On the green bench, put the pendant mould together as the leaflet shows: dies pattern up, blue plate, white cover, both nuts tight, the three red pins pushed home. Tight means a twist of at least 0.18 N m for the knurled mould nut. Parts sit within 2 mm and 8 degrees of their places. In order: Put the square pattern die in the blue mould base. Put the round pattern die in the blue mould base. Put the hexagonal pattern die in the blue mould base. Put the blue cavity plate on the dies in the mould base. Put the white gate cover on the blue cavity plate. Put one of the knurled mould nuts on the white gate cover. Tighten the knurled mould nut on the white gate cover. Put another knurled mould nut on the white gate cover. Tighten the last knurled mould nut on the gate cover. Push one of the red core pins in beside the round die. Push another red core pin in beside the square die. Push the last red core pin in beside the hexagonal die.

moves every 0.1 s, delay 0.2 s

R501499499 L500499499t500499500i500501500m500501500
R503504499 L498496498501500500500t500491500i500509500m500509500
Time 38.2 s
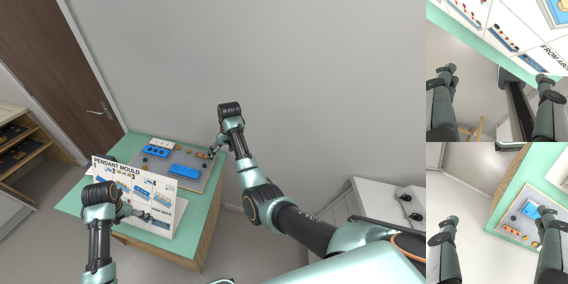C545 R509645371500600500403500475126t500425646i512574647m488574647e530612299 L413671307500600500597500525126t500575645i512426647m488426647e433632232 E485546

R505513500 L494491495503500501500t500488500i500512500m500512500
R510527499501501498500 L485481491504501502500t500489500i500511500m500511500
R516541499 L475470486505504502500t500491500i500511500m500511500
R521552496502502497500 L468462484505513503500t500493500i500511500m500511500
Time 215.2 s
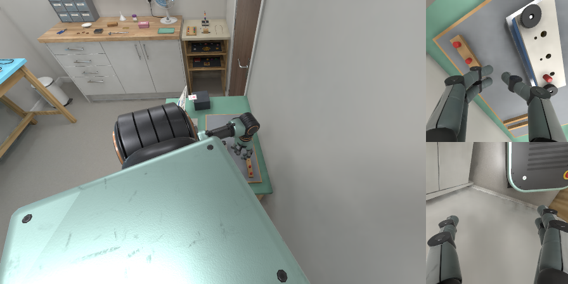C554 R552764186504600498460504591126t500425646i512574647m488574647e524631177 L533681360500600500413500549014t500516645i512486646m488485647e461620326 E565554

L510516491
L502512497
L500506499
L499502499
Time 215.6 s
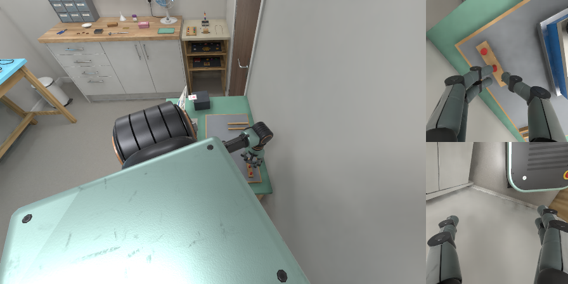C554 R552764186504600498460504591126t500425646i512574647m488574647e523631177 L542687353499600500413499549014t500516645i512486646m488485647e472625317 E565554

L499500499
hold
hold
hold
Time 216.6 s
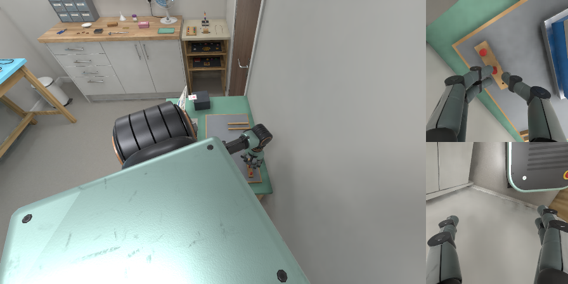C554 R552764186504600498460504591126t500425646i512574647m488574647e524631177 L543689353500600500413500549014t500516645i512486646m488485647e472625317 E565554

hold
L499502499
L500505499500501500500
L500508499
L500508499
L499507499
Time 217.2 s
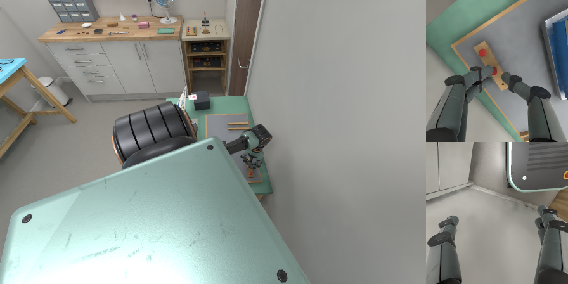C554 R552764186504600498460504591126t500425646i512574647m488574647e524631177 L543690353500600500413500550014t500516645i512486646m488485647e473626316 E565554

L500505499
L499503499
L500500499500500499500
hold
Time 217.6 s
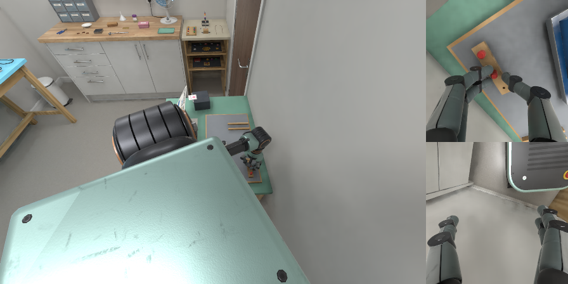C554 R552764186504600498460504591126t500425646i512574647m488574647e524631177 L543693353500600500413500550014t500516645i512486646m488485647e473626316 E565554

L499499499
hold
hold
Lt500496500i500504500m500505500
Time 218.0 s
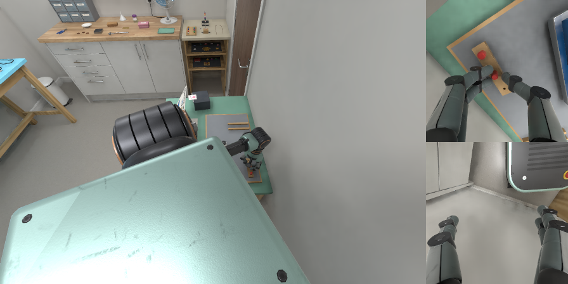C554 R552764186504600498460504591126t500425646i512574647m488574647e524631177 L543694353500600500413500550014t500516645i512486646m488485647e473626315 E565554

Li500505500
Lt500496500m500506500
Lt500496500i500505500m500506500
Lt500496500i500505500m500506500
Lt500496500i500505500m500501499
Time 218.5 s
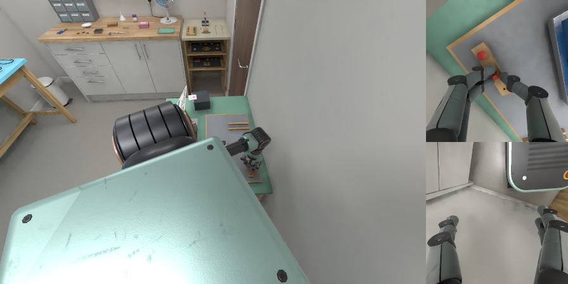C554 R552764186504600498460504591126t500425646i512574647m488574647e524631177 L543694353500600500413500550006t500512645i512489647m488489647e473626315 E565554

Lt500499499i500501499m500503498
Lt500496498i500503498m500505498
Lt500497498m500505498
hold
